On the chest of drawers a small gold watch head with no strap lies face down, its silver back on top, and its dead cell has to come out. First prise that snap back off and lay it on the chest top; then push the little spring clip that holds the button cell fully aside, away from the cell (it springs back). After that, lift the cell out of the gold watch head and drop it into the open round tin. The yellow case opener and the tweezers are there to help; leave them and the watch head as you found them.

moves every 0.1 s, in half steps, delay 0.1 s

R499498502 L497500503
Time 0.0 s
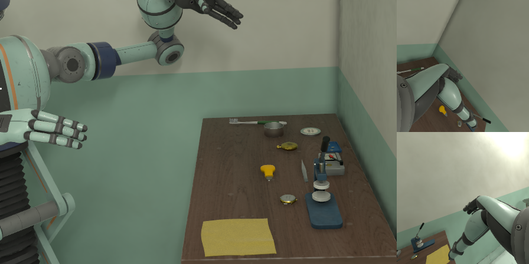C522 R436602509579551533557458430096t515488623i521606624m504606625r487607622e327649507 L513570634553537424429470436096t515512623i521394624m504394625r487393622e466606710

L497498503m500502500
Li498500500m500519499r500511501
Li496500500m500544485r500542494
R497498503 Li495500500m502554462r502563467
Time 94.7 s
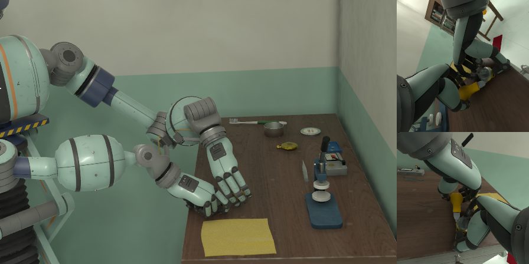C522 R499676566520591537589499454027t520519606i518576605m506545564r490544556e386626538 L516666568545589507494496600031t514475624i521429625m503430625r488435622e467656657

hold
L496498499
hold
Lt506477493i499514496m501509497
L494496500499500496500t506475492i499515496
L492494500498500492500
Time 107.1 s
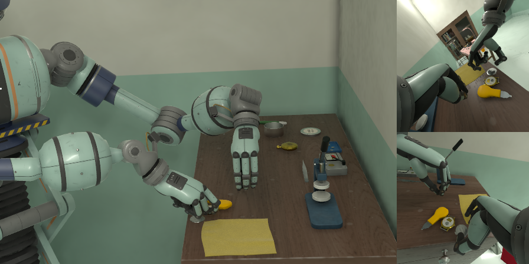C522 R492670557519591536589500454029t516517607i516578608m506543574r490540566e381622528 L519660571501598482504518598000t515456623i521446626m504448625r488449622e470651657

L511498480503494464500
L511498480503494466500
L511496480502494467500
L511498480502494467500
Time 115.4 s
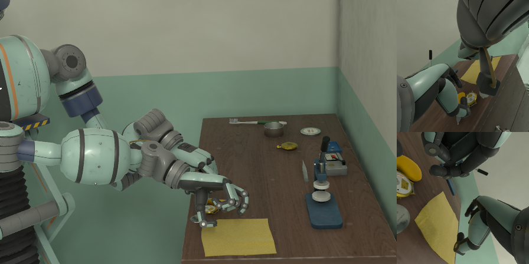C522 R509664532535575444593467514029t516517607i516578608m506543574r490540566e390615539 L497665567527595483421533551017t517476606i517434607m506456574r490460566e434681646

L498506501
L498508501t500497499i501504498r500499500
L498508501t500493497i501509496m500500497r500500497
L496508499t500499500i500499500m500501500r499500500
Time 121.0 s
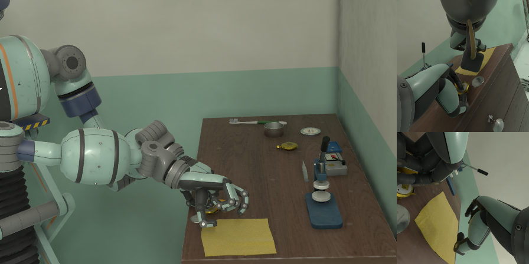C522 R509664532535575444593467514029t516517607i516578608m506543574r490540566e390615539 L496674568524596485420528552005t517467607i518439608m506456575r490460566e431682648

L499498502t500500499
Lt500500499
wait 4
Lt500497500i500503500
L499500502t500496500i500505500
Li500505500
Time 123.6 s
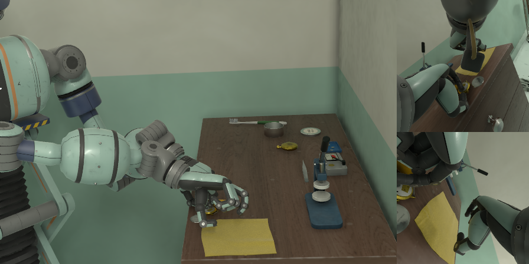C522 R509664532535575444593467514029t516517607i516578608m506543574r490540566e390615539 L496674568523596485419527552002t517465606i519442608m507455563r490457556e431682648

hold
Lt500496498i500503498
L499500502t500500499i500501500
L499496502t500501500i500499500
L499492502
L498488501t500502500i500498500
L498484501t500505501i499495500m500501504r500501504
L498484501i499495500m500502507r500502506
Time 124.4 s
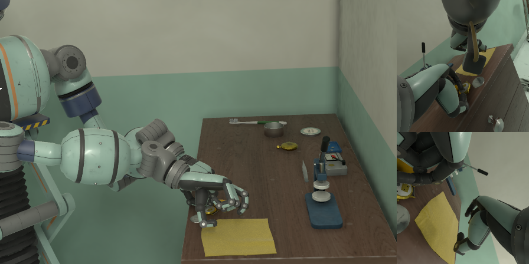C522 R509664532535575444593467514029t516517607i516578608m506543574r490540566e390615539 L496673568523596486419527552004t517467606i519441608m507455563r490457556e432682647

L499484502i499496500m500502508r500502506
Lm500500506r500501505
hold
Lm500499502r500500502
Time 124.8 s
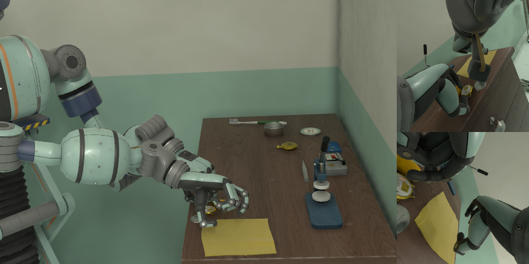C522 R509664532535575444593467514029t516517607i516578608m506543574r490540566e390615539 L496671568523596486419527552010t517471607i518436608m507457572r490460564e433681646

hold
Lt500502500i500498500r500500501
L501494502501508498500t500505500i500495500
L502490506503518497500
L503486510505526495500
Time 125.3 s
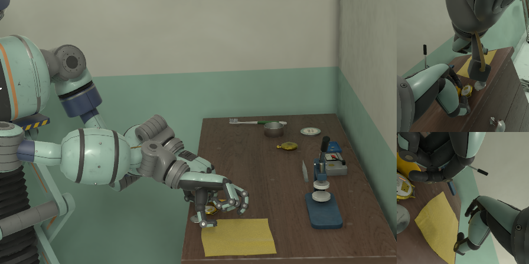C522 R509664532535575444593467514029t516517607i516578608m506543574r490540566e390615539 L496671568523596486421528554014t517473607i518433608m507456574r490460566e433681647

L503486512507532494500
L503486510507536494500
L504486509507536494500
L504490509507536494500
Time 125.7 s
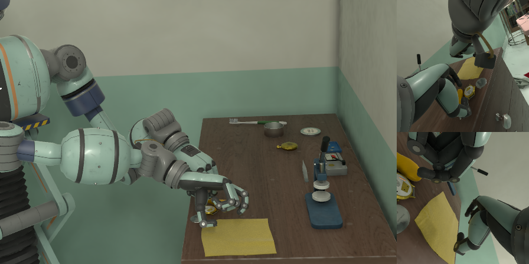C522 R509664532535575444593467514029t516517607i516578608m506543574r490540566e390615539 L497668569524596485435528571018t517476607i517430608m507456574r490460566e439679653

L504494507507536494500
L504498507507536494500
L503500505507538494500
L503500505507538494500
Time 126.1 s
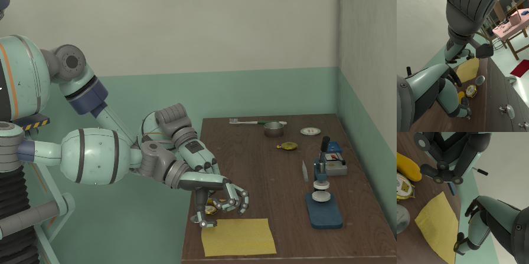C522 R509664532535575444593467514029t516517607i516578608m506543574r490540566e390615539 L498667571525595483460526588018t517476607i517430608m507456574r490460566e448673662

L503500505507536494500
L503500505507536494500
L503500505507536494500
L503500505507536494500
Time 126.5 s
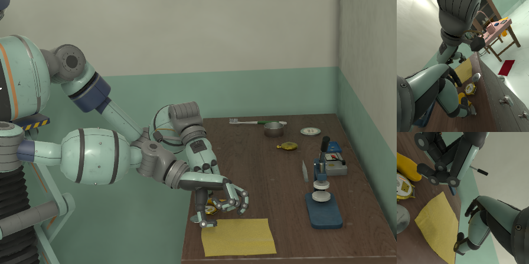C522 R509664532535575444593467514029t516517607i516578608m506543574r490540566e390615539 L499667571525595482483522596018t517476607i517430608m507456574r490460566e452670665

L503500505507536494500
L503498505507536494500
L504500507507536494500
L502500506509536494500
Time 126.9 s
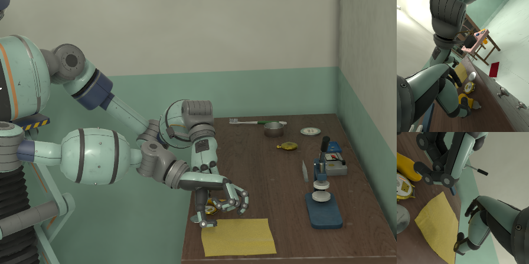C522 R509664532535575444593467514029t516517607i516578608m506543574r490540566e390615539 L501667572524595481513517598018t517476607i517430608m507456574r490460566e459663668

L503500505507536494500
L503500505507538494500
L504500507507536494500
L503498505509536494500
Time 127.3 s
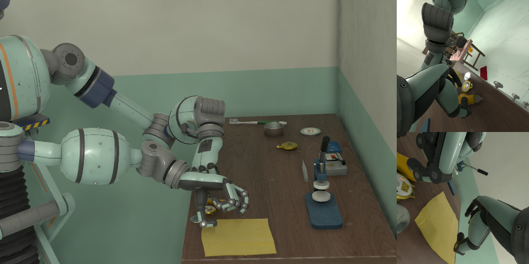C522 R509664532535575444593467514029t516517607i516578608m506543574r490540566e390615539 L501668572523595479536511593018t517476607i517430608m507456574r490460566e463659667

L503500505509536494500
L503500505507536494500
L503500505507532496500
L501498504505526497500
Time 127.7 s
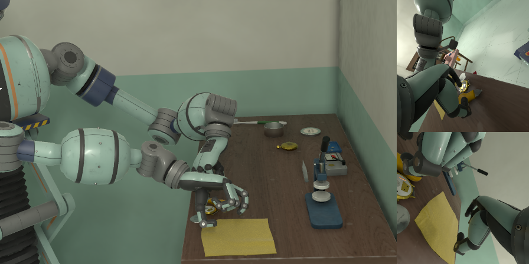C522 R509664532535575444593467514029t516517607i516578608m506543574r490540566e390615539 L502668573523595479559504580018t517476607i517430608m507456574r490460566e467654664

L501498504503520497500
hold
hold
L499498502500500500500
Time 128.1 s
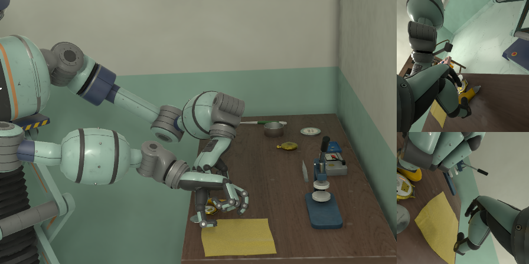C522 R509664532535575444593467514029t516517607i516578608m506543574r490540566e390615539 L503668573521595478571500571018t517476607i517430608m507456574r490460566e469652661

hold
hold
L497504503
L497508505
L499510504
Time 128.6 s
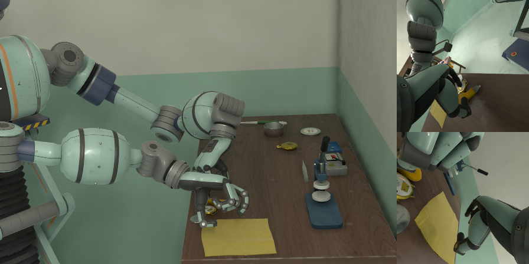C522 R509664532535575444593467514029t516517607i516578608m506543574r490540566e390615539 L503669573521595478571500571018t517476607i517430608m507456574r490460566e469652661

L499510504
L499512504
L499512504
L499508502
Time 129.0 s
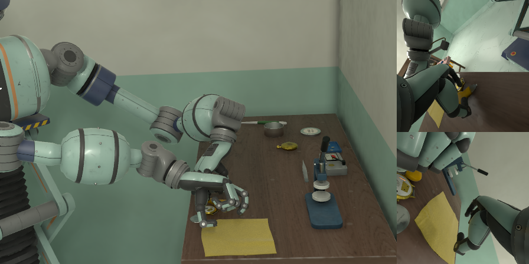C522 R509664532535575444593467514029t516517607i516578608m506543574r490540566e390615539 L503671574521595478571500571018t517476607i517430608m507456574r490460566e469653662

L497506503
L497506503
L499506502
L499506502
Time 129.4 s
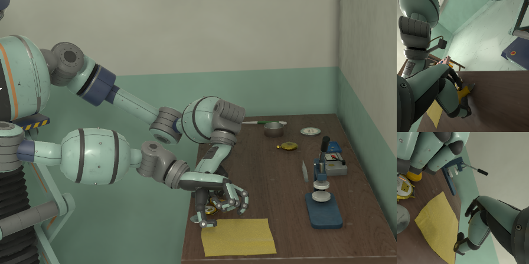C522 R509664532535575444593467514029t516517607i516578608m506543574r490540566e390615539 L503673574521595478571500571018t517476607i517430608m507456574r490460566e468654663

L497504503
L497504503
L499504502
L499506502
